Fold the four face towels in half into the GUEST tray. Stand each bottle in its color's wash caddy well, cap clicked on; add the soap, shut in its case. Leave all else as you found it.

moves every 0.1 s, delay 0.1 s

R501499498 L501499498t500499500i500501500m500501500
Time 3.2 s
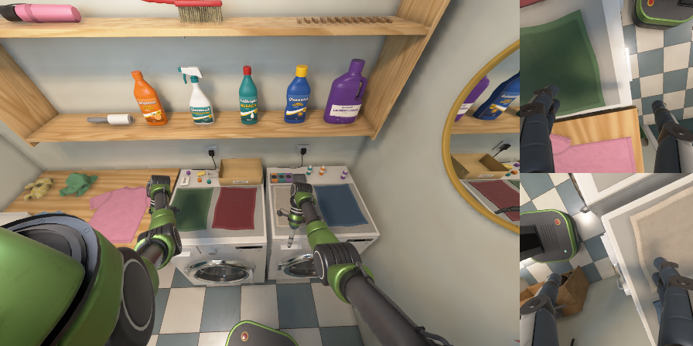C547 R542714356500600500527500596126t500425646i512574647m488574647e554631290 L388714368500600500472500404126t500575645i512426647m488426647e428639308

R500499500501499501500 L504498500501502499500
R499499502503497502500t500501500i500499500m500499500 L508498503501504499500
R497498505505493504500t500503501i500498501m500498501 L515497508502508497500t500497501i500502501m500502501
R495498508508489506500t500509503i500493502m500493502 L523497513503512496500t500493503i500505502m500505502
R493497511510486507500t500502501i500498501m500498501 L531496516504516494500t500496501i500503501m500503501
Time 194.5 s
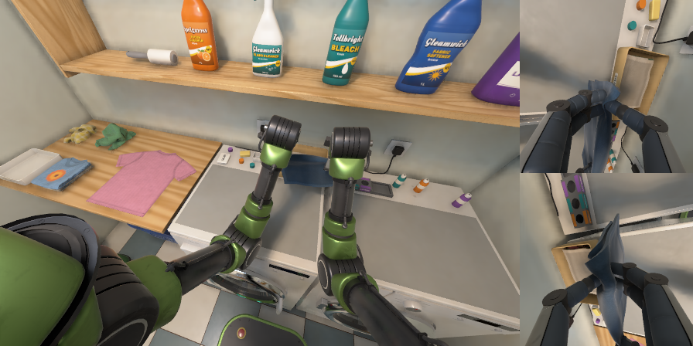C547 R563616370508595530467531411003t500490642i512511644m488510644e555638287 L523616380508595530517469593000t500506641i512492644m488492644e487638304

R500500506502500500500 L500498506502500501500
R499500512503499500500 L499497512503499501500
R499501517504499501500 L499496517504499502500
R499501522505499501500 L500496522505498502500
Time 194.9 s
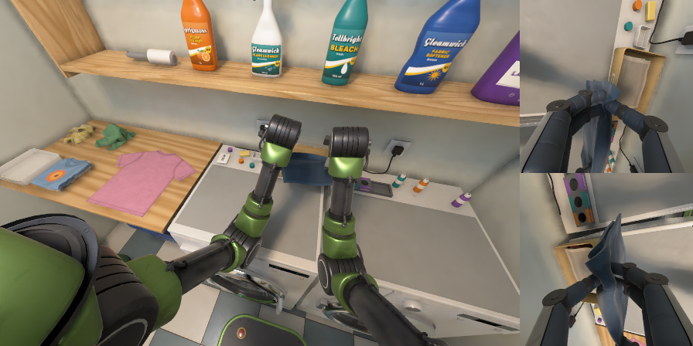C546 R560611375508594532468533411003t500490642i512511644m488510644e553632290 L520610385507594532517467593000t500506641i512492644m488492644e484632308

R499502526506499501500 L501496526506498503500
R499503529507498501500 L501496529507498503500
R499504531507498501500 L501496531508498504500
R500505531507498502500 L500496532508498504500
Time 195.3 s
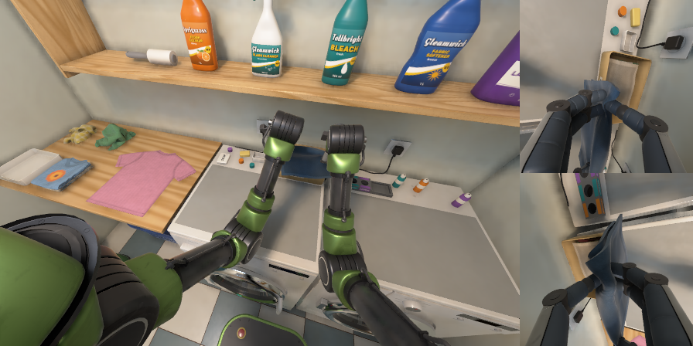C546 R560612385506592538468538413003t500490642i512510644m488510644e553631291 L520609395503592539516462591000t500506641i512492644m488492644e485630310

R500505531507498502500 L501497531508498504500
R501506531508498502500 L501498531508498503500
R501506530508498501500 L502498530508498503500
R501506530508498501500 L502499530508498503500
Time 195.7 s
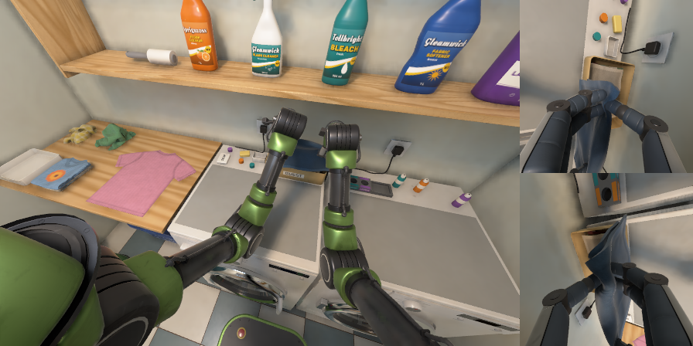C546 R560614397502589546470545416003t500490642i512510644m488510644e554630292 L520608408497588547516454587000t500506641i512492644m488492644e486627313

R501506529508498501500 L502499529508499504500
R501507529507499501500 L502500529508499503500
R501507529507499501500 L502500529507500503500
R501508529507499501500 L502502529507500502500
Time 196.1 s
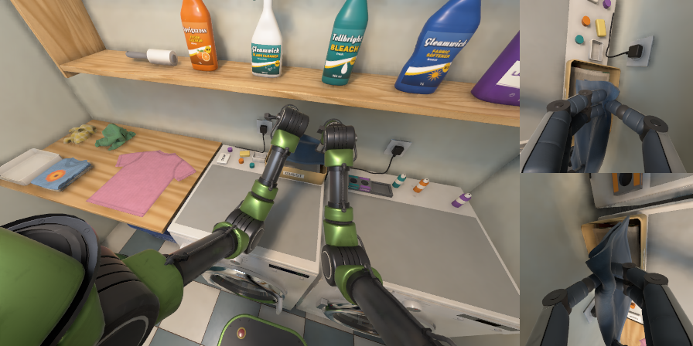C546 R560616407501585552470550419003t500490642i512510644m488510644e555629293 L521608417493584554517448584000t500507641i512492644m488492644e486625315

R501508529506499501500 L502504529506500501500
R502509529506500501500 L502506529506501501500
R502510529506500501500 L502508529506501501500
R502511527506500500500 L502509527506501501500
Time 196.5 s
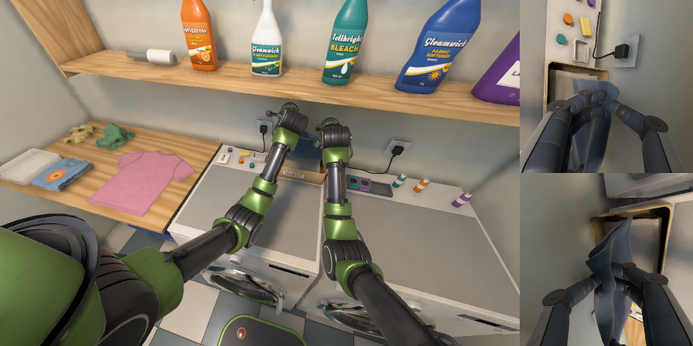C546 R560620419499581559470556422003t500490642i512510644m488510644e556626296 L521610429491580560519442579000t500507641i512492644m488492644e486622318

R502511526506499500500 L503509525506501501500
R503511523505499500500 L504509523505501501500
R505511521505500501500 L504509521505501501500
R505511518504500500500 L504510518
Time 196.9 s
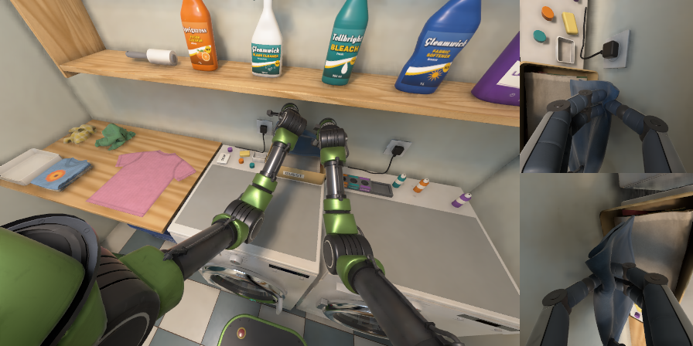C546 R561624427498578563470559425003t500490642i512510644m488510644e556624298 L523613437491576564520438576000t500507641i512492644m488492644e486620320

R505512516503500500500 L504510517503501500500
R504512515 L504511515
R504511515502501500500 L504512514502501500500
R504512513502501499500 L503512513
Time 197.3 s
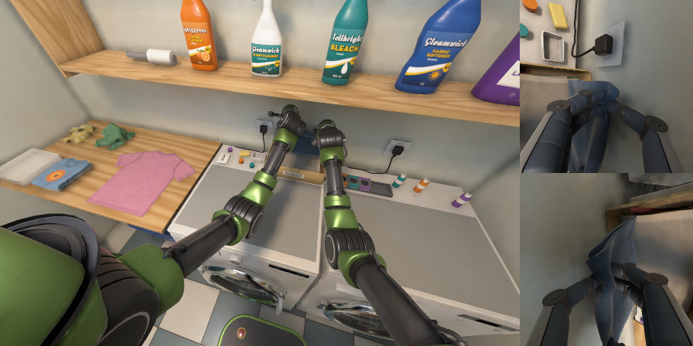C546 R563629434498576565470561427003t500490642i512510644m488510644e557620301 L524618444491574566521436574000t500507641i512492644m488492644e486617322

R503511511 L503512511501501500500
R502510508502500499500 L502510509501501500500
R502508506 L502509506
R502507504 L501507504501501500500
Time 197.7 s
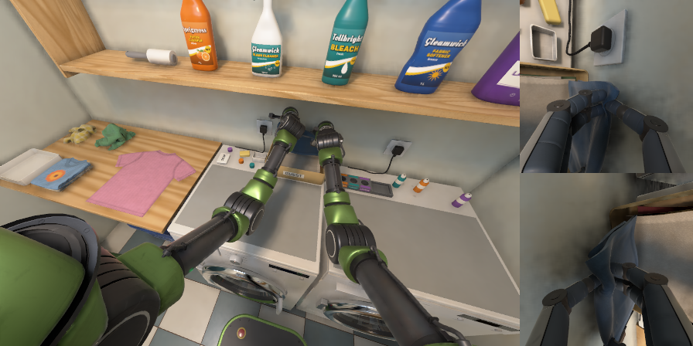C546 R564632438499575566470563428003t500490642i512510644m488510644e557618303 L525622448491574567522436573000t500507641i512492644m488492644e486615324

R501504502501500500500 L501505502
hold
R500500499
R500499499
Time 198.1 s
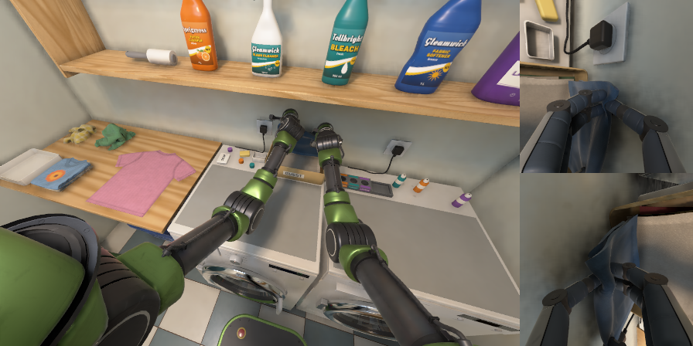C546 R564634439499575567470563429003t500490642i512510644m488510644e558617303 L526624449492573568523435573000t500507641i512492644m488492644e486615324

hold
hold
L499499499
hold
